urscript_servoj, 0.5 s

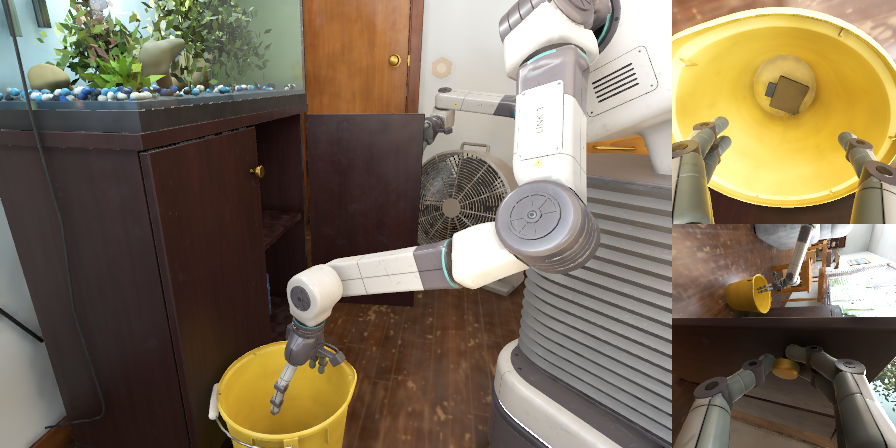R joints 86 13 -45 53 115 -88 -84, 745 23 650, -35 89 -30, -11 28 95, 15, tips 0 -18 144, 12 10 142, -12 18 147. L joints -7 25 23 92 35 -55 -83, 341 632 272, 19 9 -98, -46 89 -1, 119, tips 0 69 145, 12 -68 147, -12 -67 147. Torso joints 23. Camera -270 887 852, 82 -47 -34, -50 -87 -1
servoj([1.5060, 0.2193, -0.7918, 0.9304, 2.0125, -1.5341, -1.4630]) # right
rq_move(225) # right
set_thumb([0.000, -0.018, 0.144]) # right
set_index([0.012, 0.010, 0.142]) # right
set_middle([-0.012, 0.018, 0.147]) # right
servoj([-0.1186, 0.4283, 0.3966, 1.5970, 0.6054, -0.9623, -1.4571]) # left
rq_move(14) # left
set_thumb([0.000, 0.069, 0.145]) # left
set_index([0.012, -0.068, 0.147]) # left
set_middle([-0.012, -0.067, 0.147]) # left
set_torso([0.023])

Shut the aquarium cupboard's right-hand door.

servoj([1.4572, 0.2487, -0.7982, 1.0505, 2.0066, -1.4683, -1.4078]) # right
rq_move(254) # right
set_thumb([0.000, 0.004, 0.134]) # right
set_index([0.012, 0.016, 0.147]) # right
set_middle([-0.012, -0.006, 0.133]) # right
servoj([-0.1403, 0.4278, 0.4029, 1.6311, 0.5919, -0.9625, -1.4559]) # left
rq_move(41) # left
set_thumb([0.000, 0.060, 0.145]) # left
set_index([0.012, -0.059, 0.147]) # left
set_middle([-0.012, -0.058, 0.147]) # left
